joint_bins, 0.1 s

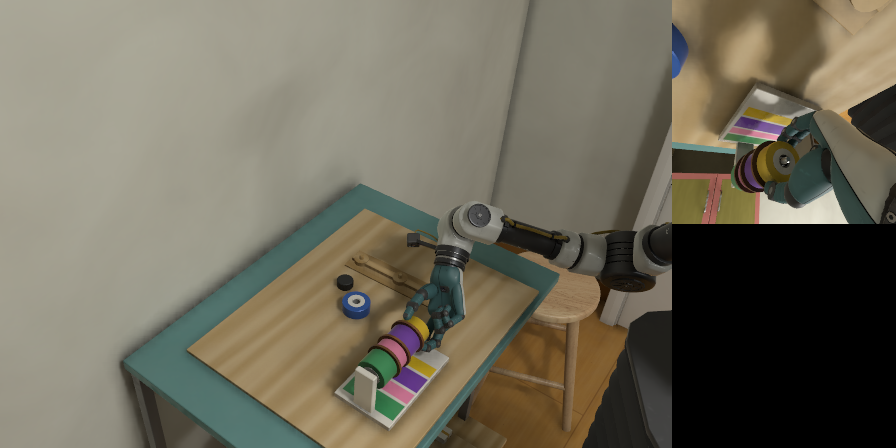R joints 11 29 98 83 -87 143, 476 -187 93, 48 88 -1, -37 19 -91, 49, tips 15 14 125, 24 78 126, 6 78 125, -10 41 60, -22 40 54. Torso joints 386. Base. Camera 501 689 1021, 11 -78 -62, -99 -15 2

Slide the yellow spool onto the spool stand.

128 127 128 127 128 128 90 128 128 128 128 128 128 128 128 128 128 128 128 128 128 128 128 128 128 128
